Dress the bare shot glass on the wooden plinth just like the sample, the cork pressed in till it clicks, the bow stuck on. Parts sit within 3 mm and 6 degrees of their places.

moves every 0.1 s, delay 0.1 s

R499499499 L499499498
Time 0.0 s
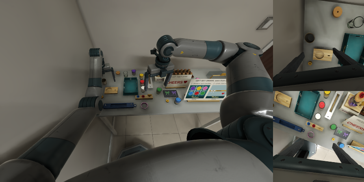C553 R535615345500600500596500528128e619557340 L438649389500600500596500528128e443609308

L499499499e493497501
Le484497501
Le475496501
Le469495501
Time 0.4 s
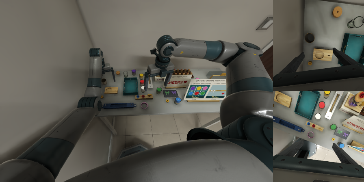C553 R535615346500600500596500528128e619557340 L438649389500600500596501528128e439609308

Le467493501
Le466491501
L500499498e466489501
R500499498 Le467486502
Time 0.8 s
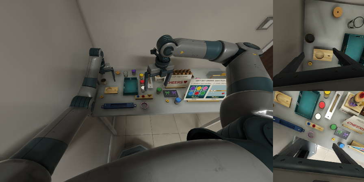C553 R535615346500600500596500528128e619557340 L438649389499600500596501528128e432608308

Le468485502
R498499499 L501501498
hold
L501501498
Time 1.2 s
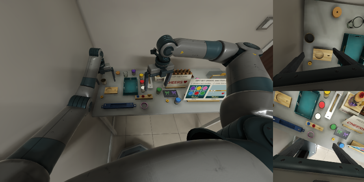C553 R535615346500600500596500528128e619557340 L438649389500600500596500528128e429607308

hold
hold
B499498500
B497490500
B494477500
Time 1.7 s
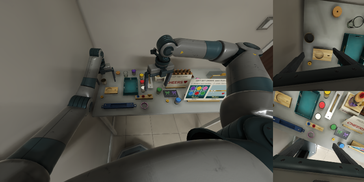C553 R535615346500600500596500528128e619557340 L439649389500600500596500528128e430607308

B491464500
B488452500
B485444500
B484440500
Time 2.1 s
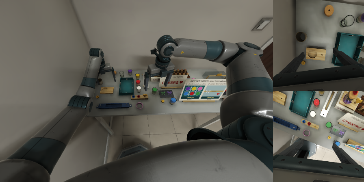C553 R536615346500600500596500528128e621557340 L440649389500600500596500528128e431608308

B484440500
B485442500
B486447500
B489456500
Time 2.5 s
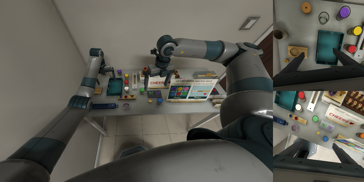C553 R535615346500600500596500528128e618557340 L439649389500600500596500528128e429607308

B492468500
B495481500
hold
hold
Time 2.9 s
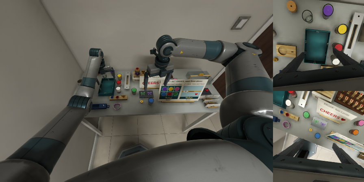C553 R534616346499600500596501528128e616557341 L438649389499600500596501528128e427607308

hold
hold
hold
hold
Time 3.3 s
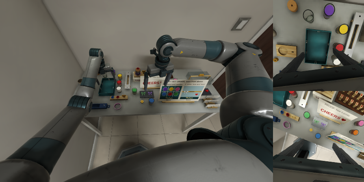C553 R535615346500600500596500528128e620557341 L439649389500600500596500528128e430607308

hold
hold
hold
hold
